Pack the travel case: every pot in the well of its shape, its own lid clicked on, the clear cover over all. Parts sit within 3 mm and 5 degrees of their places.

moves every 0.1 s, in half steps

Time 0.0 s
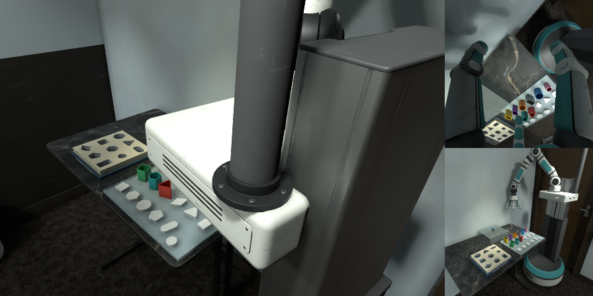C531 R550609481500600500420500440158t500410647i585472647m553573647r447573647l415472647e540460427

R500498497
R500492497t500504500i496501500m498497500r502497500l504501500
R500480497t500507500i493502500m496494500r504494500l507502500
R500464497t500510500i491503500m494492500r506492500l509503500
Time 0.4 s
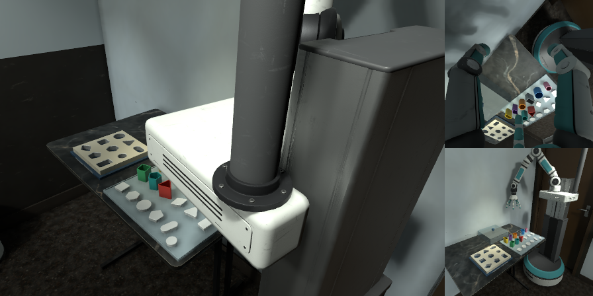C531 R550607481500600500420500440152t500416647i580474647m549568647r451568647l420474647e540459426

R500452497t500510500i491503500m494492500r506492500l509503500
R500448497t500508500i490503500m494492500r506492500l510503500
R501452499t500506500i490503500m494492500r506492500l510503500
R501462499t500505500i490504500m494491500r506491500l510504500
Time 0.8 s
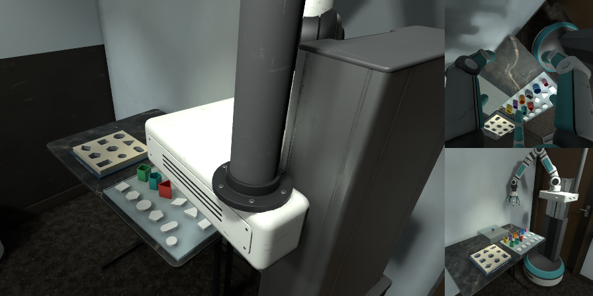C531 R550597481500600500420500440128t500427647i568478647m542558647r458558647l432478647e539454420

R501472499t500506500i490504500m494491500r506491500l510504500
R500482500t500507500i490504500m494491500r506491500l510504500
R500492500t500508500i489503500m493491500r507491500l510503500
Rt500508500i489503500m493491500r507491500l511503500
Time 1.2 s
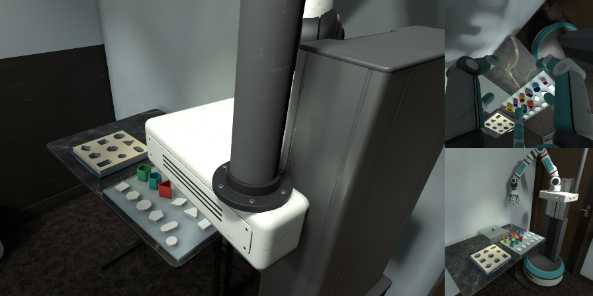C531 R550594481500600500420500440104t500435647i555482647m534547647r466547647l444482647e538452417

Rt500508500i489503500m493491500r507491500l511503500
Rt500508500i489504500m493491500r507491500l511504500
Rt500508500i489504500m493491500r507491500l511504500
R500498497t500509500i489504500m493491500r507490500l511504500
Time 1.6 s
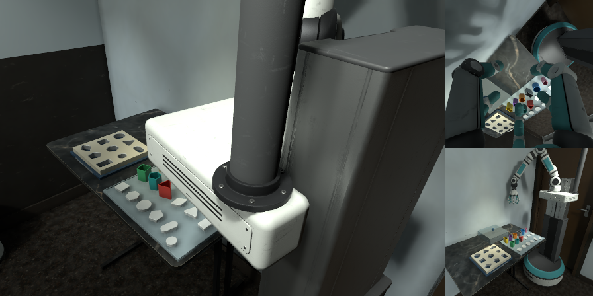C531 R550594481500600500420500440079t500446647i542486647m526536647r474536647l458486647e538453417

R501498496t500510500i494502500m497495500r503495500l506502500
Rt500511500i495502500m497495500r503495500l505502500
R500498497t500511500
Rt500503499i494502499m496495499r504495499l506502499
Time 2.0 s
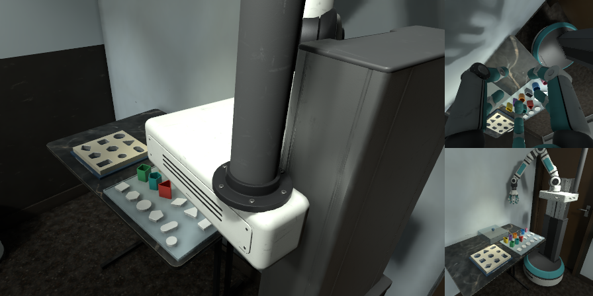C531 R550594480500600500420500440061t500459647i536489647m522530647r478530647l464489647e538452417

Rt500510497i485505495m491487495r509487495l515505495
Rt500504500i500499500m500500499r500501500l500499500
Rt500505499i497501499m498498499r502498499l503501499 B500503497
Rt500499501i507497502m504506502r496506502l493497502 B499507491
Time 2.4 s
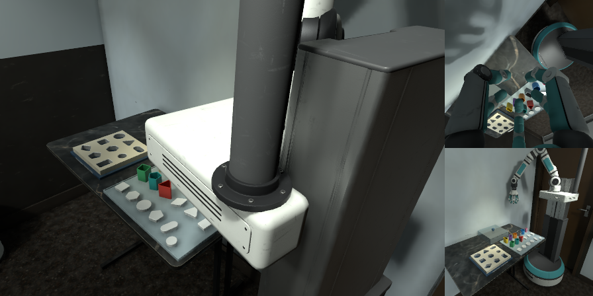C531 R551594480500600500420500440050t500464646i530490645m519526645r481526645l470490645e538452417

Rr497504501 B498511484
B498516478
B498520472
Rl499500500 B497525467
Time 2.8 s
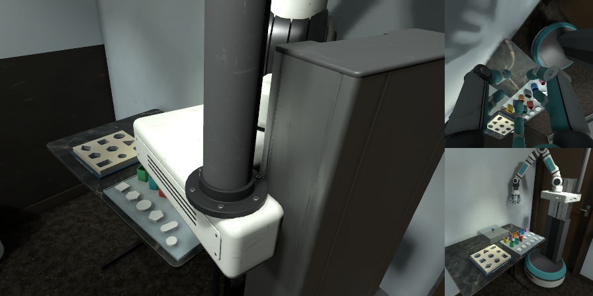C531 R554594474500600500416500446057t500463646i534488647m521529646r479530646l465488647e537452412

Ri501500500 B496529461
B496533455
B496536450
B496540445
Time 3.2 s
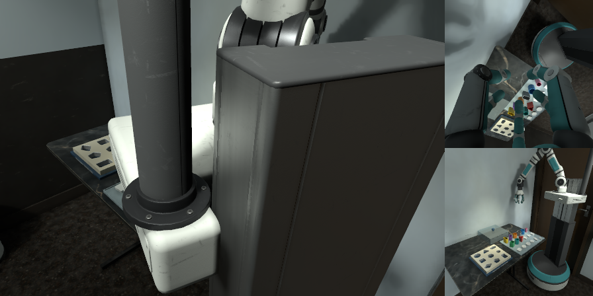C531 R559594461500600500409500458057t500463646i535488647m521529646r479530646l465489647e534452403

B496544440
B496548435
B496550431
B496553428
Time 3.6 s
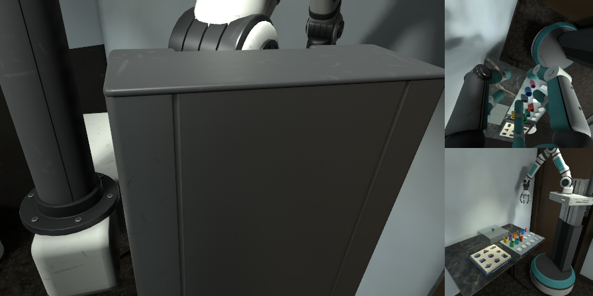C531 R562594441500600500403500477057t500463646i535488647m521529646r479530646l465489647e527452390

B495555425
R499498499 B495558422
B495559419
B496561417
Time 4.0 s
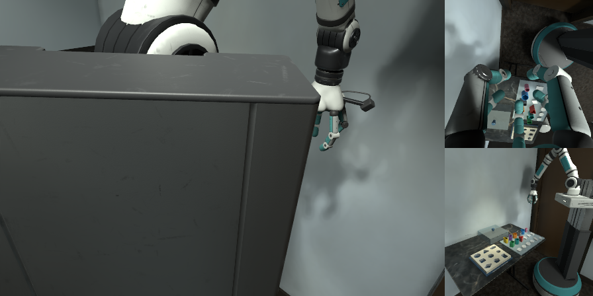C531 R562594418500600500400500501057t500463646i535488647m521529646r479530646l465489647e515452376

B496562415
B496563414
B495563413
B495564413
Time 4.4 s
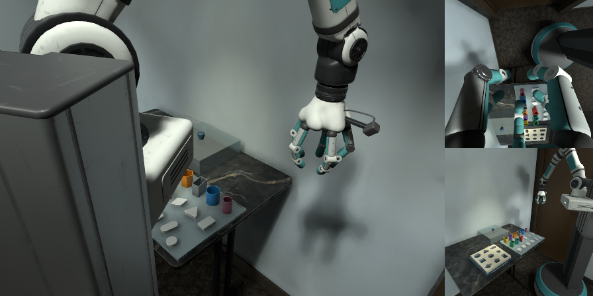C531 R555594393500600500403500526057t500463646i535488647m521529646r479530646l465489647e500452365

B495564413
B496563414
B496562415
B496562416
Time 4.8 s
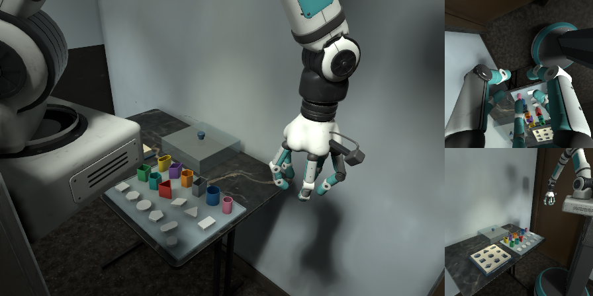C531 R542594371500600500413500550057t500463646i535488647m521529646r479530646l465489647e481452358

B495560418
B495558421
B495556423
B496554426
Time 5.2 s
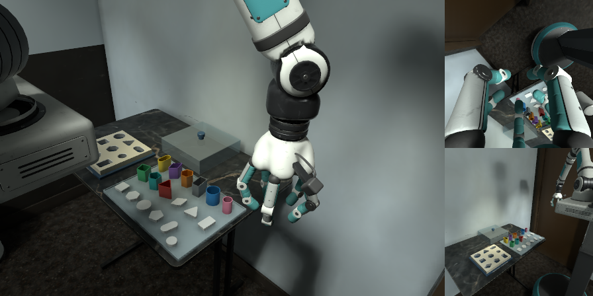C531 R525594354500600500427500569057t500463646i535488647m521529646r479530646l465489647e463452355

B496551430
B496548435
B496545439
B496542443
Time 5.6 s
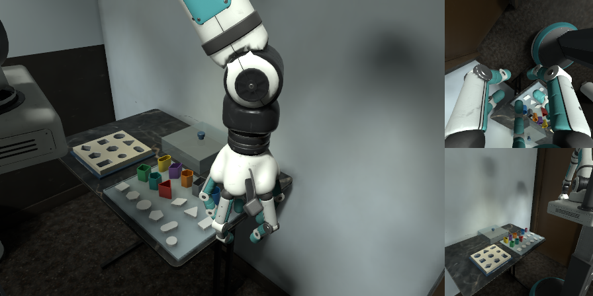C531 R509594344500600500442500581057t500463646i535488647m521529646r479530646l465489647e448452357

B496538447
B496534453
B496530459
B497526464
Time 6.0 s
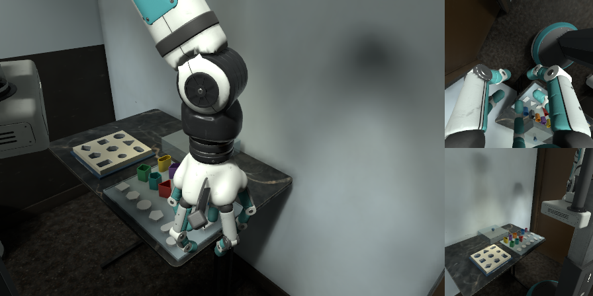C531 R497594339500600500453500588057t500463646i535488647m521529646r479530646l465489647e437452360

B497522470
B498517476
B498513482
B499508489
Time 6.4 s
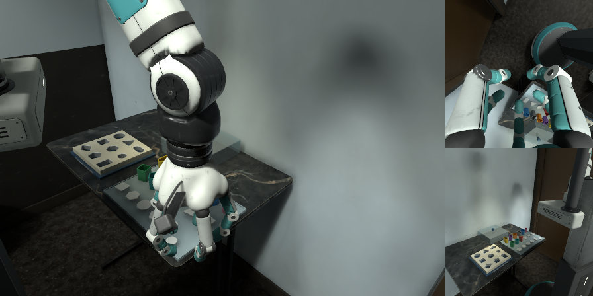C531 R491594337500600500459500591057t500463646i535488647m521529646r479530646l465489647e432452362

B499504495
hold
hold
hold
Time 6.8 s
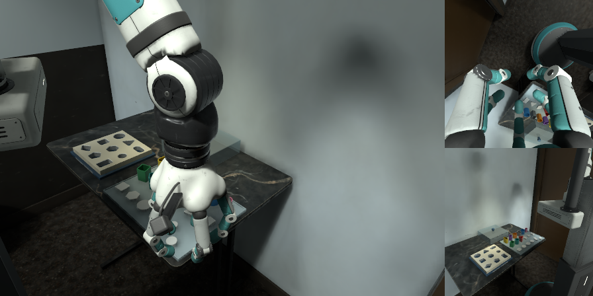C531 R490594336500600500460500591057t500463646i535488647m521529646r479530646l465489647e431452362

hold
hold
R497502500
R497512500e500514500
R497524500e499526501
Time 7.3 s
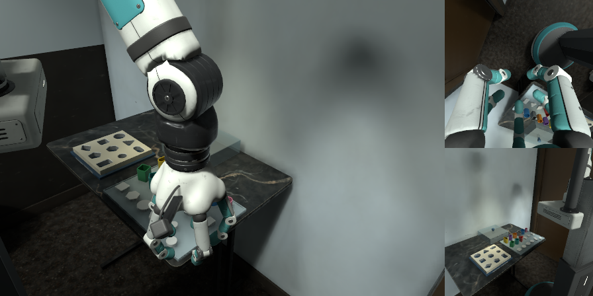C531 R490596336500600500460500591057t500463646i535488647m521529646r479530646l465489647e431453362

R499534501e499538501
R500542500e500542500
R499550499e506548497
R497550500e506546497
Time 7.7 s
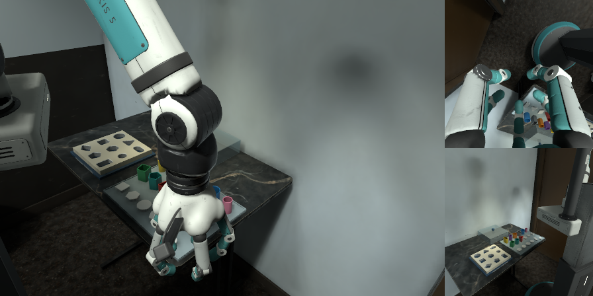C531 R490606336500600500460500591057t500463646i535488647m521529646r479530646l465489647e432462362

R497544500e501542499
R499540501e500540500
R500538500e500540500
R500538500e499540501
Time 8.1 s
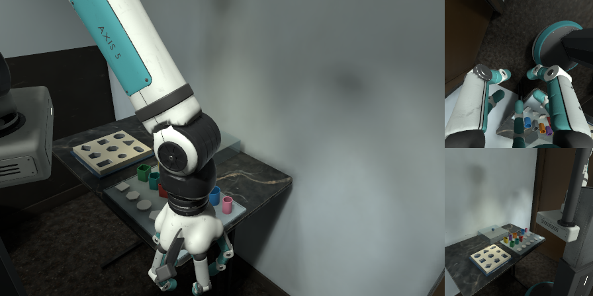C531 R490615336500600500460500591057t500463646i535488647m521529646r479530646l465489647e432471362

R497540500e499542501
R497540500e500542500
R497538500e500540500
R499538499e500540500
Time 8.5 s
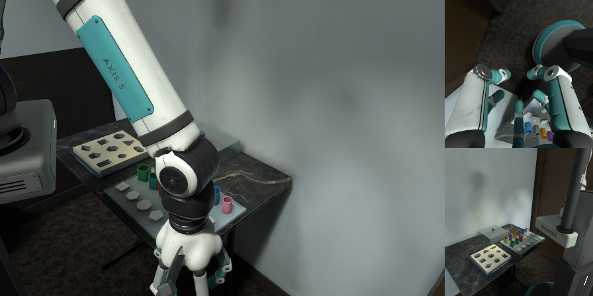C531 R490624336500600500460500591057t500463646i535488647m521529646r479530646l465489647e432480362

R499540499e500542500
R499540501e500542500
R499538501e499540501
R497538500e499540501
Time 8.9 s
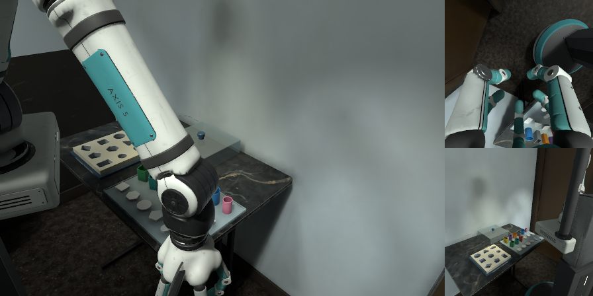C531 R490633336500600500460500591057t500463646i535488647m521529646r479530646l465489647e432489362

R499538499e499542501
R497542500e500544500
R499540501e500542500
R499534501e496538501
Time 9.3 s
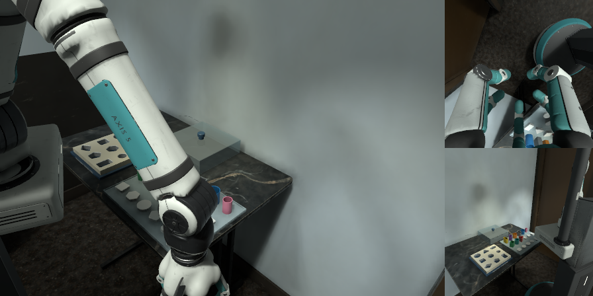C531 R490642337500600500460500591057t500463646i535488647m521529646r479530646l465489647e432498362

R500522500e492532503
R497512500e494518503
R497502500
hold
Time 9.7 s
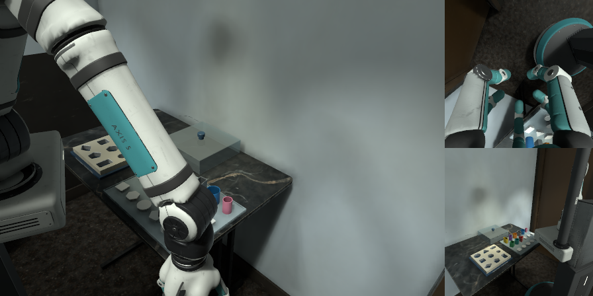C531 R490644336500600500460500591057t500463646i535488647m521529646r479530646l465489647e431502363

hold
hold
R499498501
R493484513t500501500i499501500m500499500r501499500l501500500
R488472530500502500500t500504499i494502498m496495498r504495498l506502498
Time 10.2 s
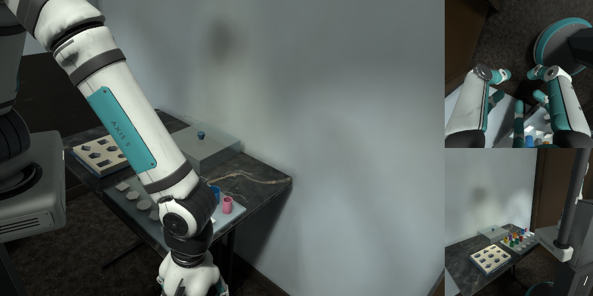C531 R490642338500600500460500592056t500464646i535489647m521529646r479529646l465489646e430502363

R478474557t500501500i499500500m500499500r500499500l501500500
R468486581500502500500t500502499i497501499m499498499r501498499l503501499
R461496597500504500500t500505498i493502498m496495498r504494498l507502498
R460502601t500500501i501500501m501501501r499501501l499500501
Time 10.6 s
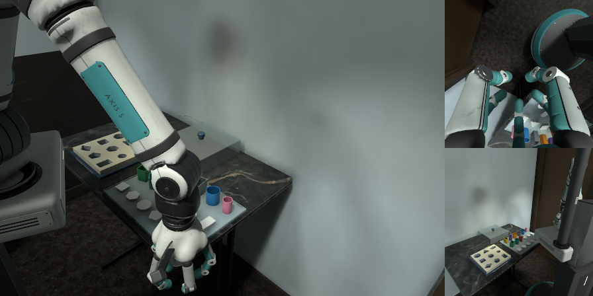C531 R483639356500600499462501593046t500468645i529490645m518524645r482525645l471490645e423497371

R460506604501504499500
R460508604503504500500
R460508604503504500500t500499500
R461508602501504501500m500501500
